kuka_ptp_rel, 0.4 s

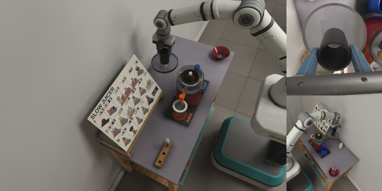R joints -2 43 71 0 66 -86, 714 21 292, 0 0 -100, -100 4 0, 55. Torso joints 542. Camera 349 774 1177, 33 -43 -84, -89 -45 -12

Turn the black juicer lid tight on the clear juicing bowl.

PTP_REL {A1 -0.97, A2 -7.09, A3 0.64, A4 0.03, A5 6.49, A6 -7.39}
GRIP(46.5)
